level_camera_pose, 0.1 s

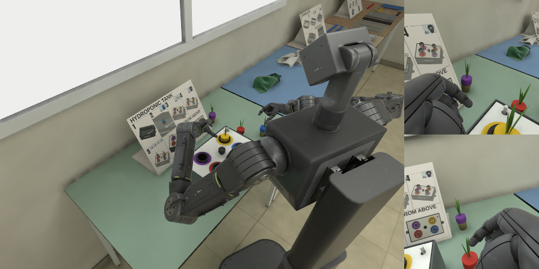R 290 749 933, -73 65 -24, -31 0 95, 35, tips 12 5 107, 13 68 106, 5 37 61, -8 34 55, -18 33 49. L 51 763 854, 69 70 19, 26 0 -97, 41, tips 13 -2 105, 12 -76 106, 5 -36 62, -8 -34 55, -18 -33 50. Base. Camera 947, 0 68 73, 100 0 0
R572687483427565476469500595035t500500500i500500500m500500500r500500500l500500500 L513691463569570519526500403041t500500500i500500500m500500500r500500500l500500500 B500500500

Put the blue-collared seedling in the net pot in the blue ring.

R581686491426565479473500596045t500495498i499509500m500500501r500500501l500499501 L501686454566568533544501410041l500500499
